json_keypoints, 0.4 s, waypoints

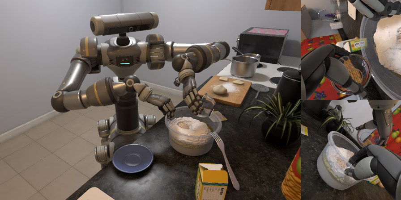R 593 148 99, 24 35 -91, 52 74 42, 5, tips 13 36 104, 17 54 106, 4 52 105, -11 55 102, -23 56 92. L 674 246 179, 53 60 -60, -75 67 0, 81, tips 13 11 103, 18 -89 104, 3 -87 106, -10 -84 103, -23 -83 88. Camera 1284 -50 551, -87 15 -47, 18 98 -1
{"right": {"points": [563.7, 106.0, 208.1, 586.2, 138.5, 94.2, 598.9, 156.8, 104.5], "thumb": [12.9, 35.5, 103.7], "index": [17.1, 53.5, 105.5], "middle": [3.7, 51.8, 105.0], "ring": [-11.0, 55.0, 102.2], "little": [-23.0, 56.4, 91.9]}, "left": {"points": [610.7, 174.4, 251.0, 636.8, 279.5, 178.9, 711.9, 212.6, 178.7], "thumb": [13.2, 10.8, 103.2], "index": [17.7, -89.0, 104.0], "middle": [3.4, -86.7, 105.9], "ring": [-10.5, -83.7, 102.7], "little": [-23.1, -83.2, 87.8]}}

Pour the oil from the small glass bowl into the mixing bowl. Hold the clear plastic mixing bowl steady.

{"right": {"points": [563.5, 105.9, 208.5, 583.3, 134.2, 92.3, 601.5, 160.3, 107.0], "thumb": [12.9, 27.4, 103.5], "index": [17.6, 60.1, 104.5], "middle": [3.7, 58.2, 104.9], "ring": [-11.0, 61.4, 102.2], "little": [-22.9, 61.9, 91.9]}, "left": {"points": [634.2, 200.6, 276.4, 646.8, 283.2, 179.0, 714.9, 222.7, 179.1], "thumb": [12.0, -14.1, 107.1], "index": [16.7, -76.8, 107.0], "middle": [4.0, -76.5, 106.2], "ring": [-9.7, -79.4, 103.2], "little": [-23.2, -83.2, 87.7]}}
